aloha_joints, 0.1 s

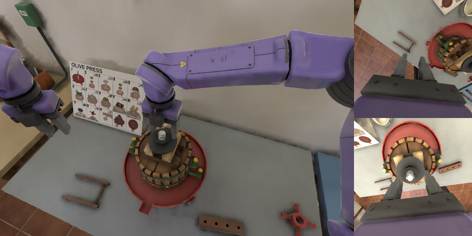R joints 123 11 69 99 96 88 71, 415 40 324, 0 0 -100, -33 -94 0, 58. L joints 80 81 121 124 48 138 1, 390 331 362, 0 0 -100, 17 -98 0, 32. Torso joints 795. Base. Head 0 52. Camera 125 1 754, 62 0 -79, 0 -100 0
[1.388, 1.418, 2.113, 2.161, 0.834, 2.410, 0.023, 0.34, 2.155, 0.186, 1.207, 1.719, 1.677, 1.533, 1.233, 0.61, 0.795, 0.000, 0.000, 0.000, 0.001, 0.907]

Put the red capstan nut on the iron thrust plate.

[1.390, 1.413, 2.113, 2.162, 0.830, 2.415, 0.024, 0.34, 2.205, 0.347, 1.180, 1.831, 1.665, 1.556, 1.111, 0.61, 0.795, 0.000, 0.000, 0.000, 0.002, 0.904]
